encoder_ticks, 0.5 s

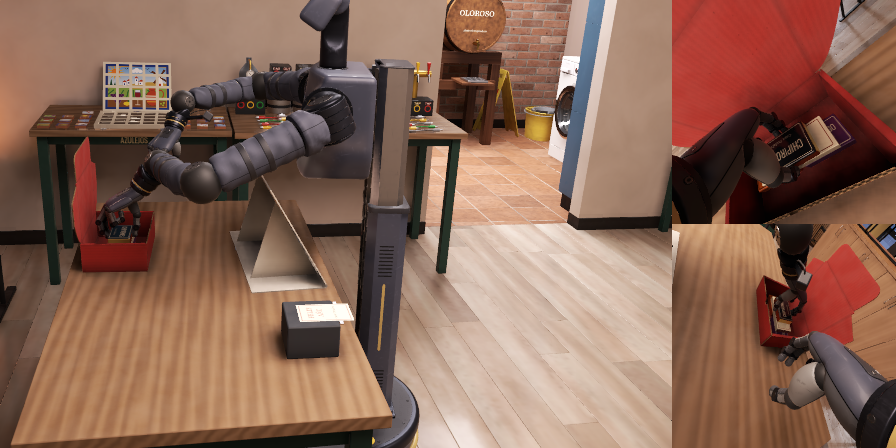R joints 72 61 -80 106 93 -52 -22, 507 -198 154, 0 0 -100, 46 89 0, 41, tips 15 19 124, 24 74 125, 6 75 125, -10 40 66, -21 39 60. L joints 66 21 -86 88 31 -75 79, 600 44 61, 0 0 -100, -100 -8 0, 53, tips 15 -13 124, 23 -82 126, 6 -82 126, -10 -42 56, -22 -42 51. Torso joints 683. Base. Camera 198 1906 790, -9 -93 -35, -100 7 5
2867,2740,1133,3259,3110,1461,1794,41,15,19,124,24,74,125,6,75,125,-10,40,66,-21,39,60,2793,2290,1070,3049,2398,1200,2942,53,15,-13,124,23,-82,126,6,-82,126,-10,-42,56,-22,-42,51,683,0,0,2048

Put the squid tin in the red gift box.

2867,2739,1133,3258,3111,1461,1793,32,15,27,123,24,71,125,6,71,124,-10,40,64,-21,39,59,2792,2290,1070,3048,2397,1201,2942,40,15,-14,124,23,-83,126,6,-82,126,-11,-42,57,-21,-42,51,683,0,0,2048
